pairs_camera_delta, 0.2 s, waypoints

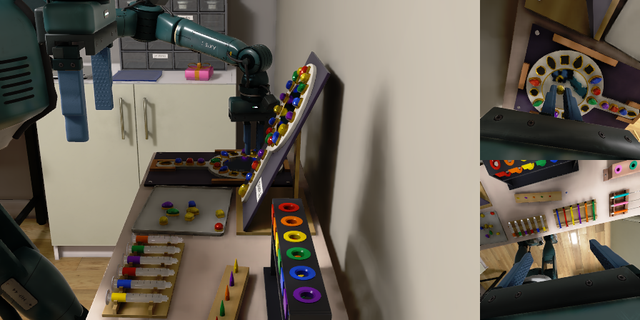R -163 -52 612, -1 94 35, 1 35 -94, 110. L 31 -26 1295, -1 94 35, -99 4 -14, 15. Base. Camera 1290, 1 -94 -35

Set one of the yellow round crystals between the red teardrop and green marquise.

R: position x=+0 y=-1 z=+0 | L: position x=+32 y=-6 z=+27 rotation rx=+0.2 ry=+0.5 rz=+0.0 grip=-15 | base forward=+0 left=+0 turn_left=+0.0
